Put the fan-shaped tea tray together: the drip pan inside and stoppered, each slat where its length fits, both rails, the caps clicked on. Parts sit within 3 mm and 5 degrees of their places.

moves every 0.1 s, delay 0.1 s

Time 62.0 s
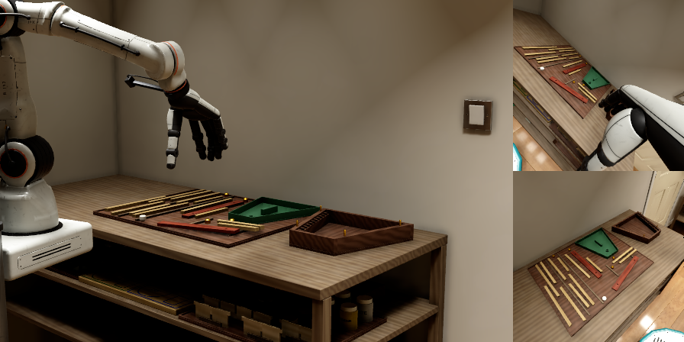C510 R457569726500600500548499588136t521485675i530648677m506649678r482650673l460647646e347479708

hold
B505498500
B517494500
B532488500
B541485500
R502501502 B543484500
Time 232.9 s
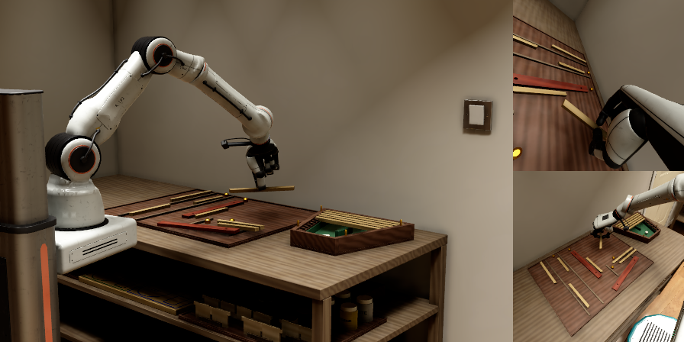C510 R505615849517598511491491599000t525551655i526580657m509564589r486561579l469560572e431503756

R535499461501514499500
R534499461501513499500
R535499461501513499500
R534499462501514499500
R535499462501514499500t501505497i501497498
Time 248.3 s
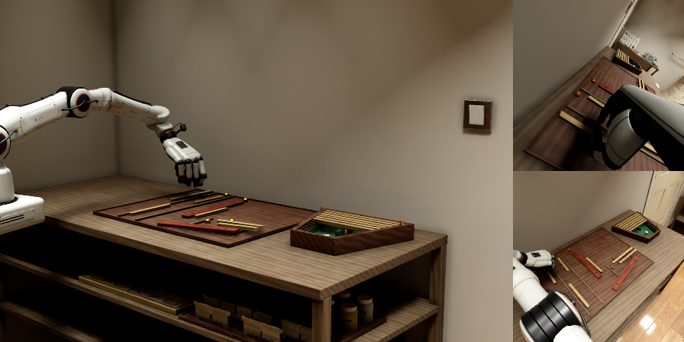C510 R441629924506600506574500433005t524548655i525586657m508562605r486557594l470556584e350543856

R501515498500501500500
R502517498
R502513498
R500508499
R499506499
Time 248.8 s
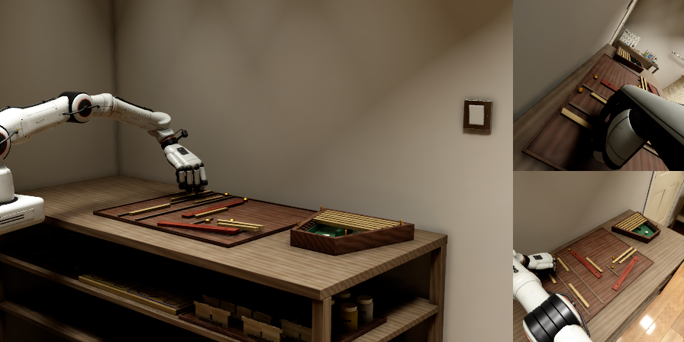C510 R442635924506600506573500432005t524548655i525586657m508562605r486557594l470556584e351548857

hold
hold
hold
hold
hold
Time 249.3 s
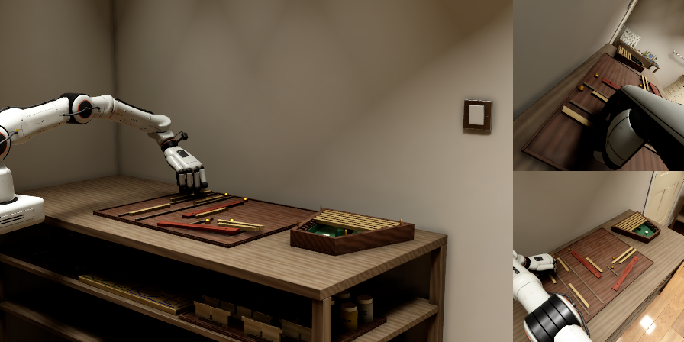C510 R442637924506600506573500432005t524548655i525586657m508562605r486557594l470556584e351549857

R499499499500501500500
Rt500502500i500497500
Rt500505500i500495500
R500499499
Rt500504500i500495500
Rt500503500i501495500
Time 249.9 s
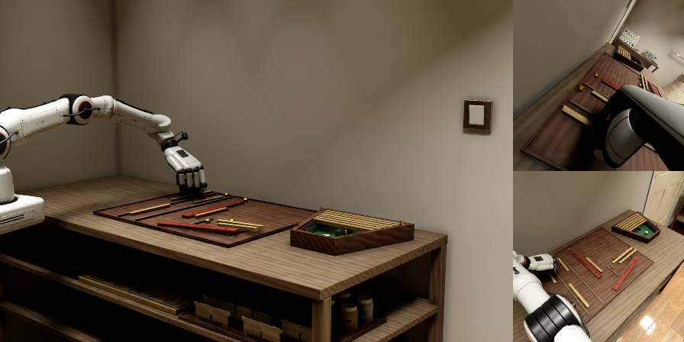C510 R442637924506600506573500431000t524552655i525583657m508562605r486557594l470556584e351550857

Rt500498500i500499500
Rt500501498i500497498m500500499r500500499
Rt501503497i501496497m500500496r500500496l500500496
Rt501506497i501494497m500500495l501500496
Rt501506498m500500495r500500496l501501496
Rm500500495r500500496l501501496
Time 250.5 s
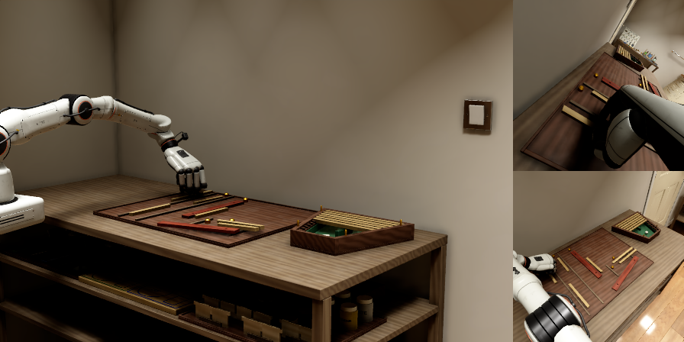C510 R442637923506600506573500431000t525552654i526581657m509562602r486557591l470556581e351550857

Rm500500496r500501496
Rm500500496r500501496l500501497
Rm500500496r500501496l500501497
Rm500500496r500501496l500501497
Rm500500496r500501496l500501497
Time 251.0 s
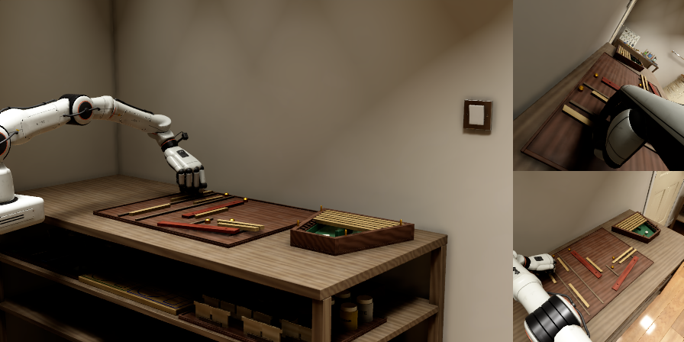C510 R442637923506600506573500431000t525552655i526581657m509562595r486558585l470558577e351550857

R500500498
Rm500502498r499502498l500501498
hold
hold
R500495499m500501499r500502499
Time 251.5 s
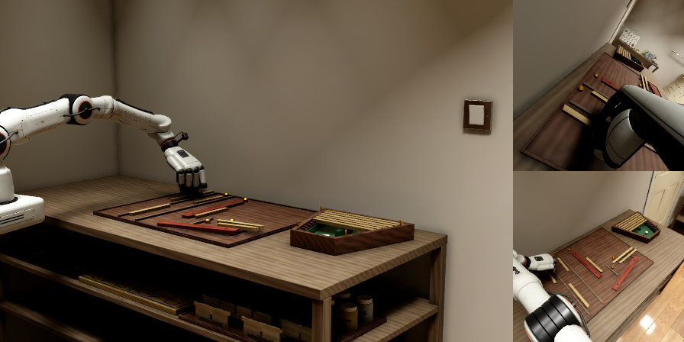C510 R442637923506600506573500432000t525552655i526581657m509564590r486560580l469560572e351549857

R500490498
R502481495500498499500
R505475490500495499500
R510473483500492499500
R514475477499489500500
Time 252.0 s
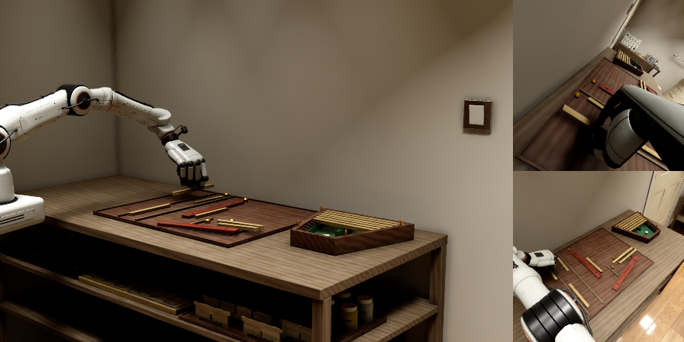C510 R444629921507600506576499435000t525552655i526581657m509564589r486561579l469560572e351542855

R517475473499487499500
R518476471499486499500
R518480469499486499500
R519485469500486498500
R518490470500486498500
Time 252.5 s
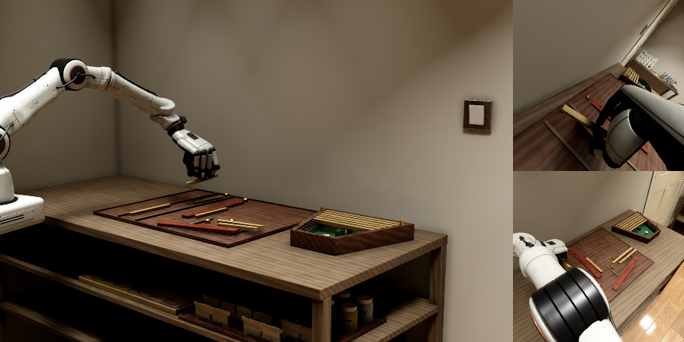C510 R453618907506600506589497455000t525552655i526581657m509564589r486561579l469560572e351520842

R518494470500486498500
R518497470500486498500
R518498470500486498500
R518499471500486498500
R519499470500486498500
